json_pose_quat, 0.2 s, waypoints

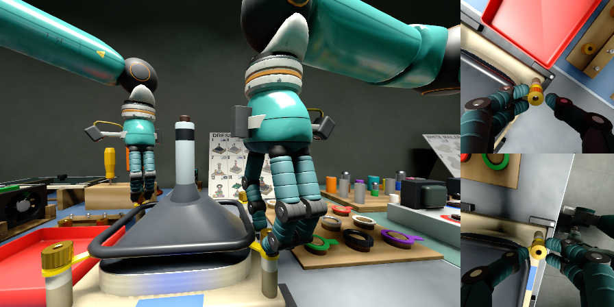R 350 -76 104, 1 1 -100, -98 -21 -1, 21, tips 0 -20 145, 12 18 146, -12 18 146. L 527 139 105, 0 1 -100, 87 49 0, 20, tips 0 19 145, 12 -18 146, -12 -18 146. Base. Head -7 2. Camera 183 -11 196, 99 -12 -4, -12 -99 0
{"right": {"position": [0.350, -0.076, 0.104], "rotation": [0.007, -0.779, 0.627, -0.001], "gripper": 0.021, "thumb": [0.000, -0.020, 0.145], "index": [0.012, 0.018, 0.146], "middle": [-0.012, 0.018, 0.146]}, "left": {"position": [0.527, 0.139, 0.105], "rotation": [0.002, -0.504, -0.864, -0.003], "gripper": 0.020, "thumb": [0.000, 0.019, 0.145], "index": [0.012, -0.018, 0.146], "middle": [-0.012, -0.018, 0.146]}, "base": [0.000, 0.000, 0.000], "head": [-0.121, 0.036]}

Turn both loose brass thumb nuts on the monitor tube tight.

{"right": {"position": [0.350, -0.075, 0.104], "rotation": [0.004, -0.911, 0.411, -0.001], "thumb": [0.000, -0.019, 0.145], "middle": [-0.012, 0.019, 0.146]}, "left": {"position": [0.526, 0.140, 0.105], "rotation": [-0.001, -0.275, -0.961, -0.004], "index": [0.012, -0.019, 0.146]}, "head": [-0.120, 0.037]}
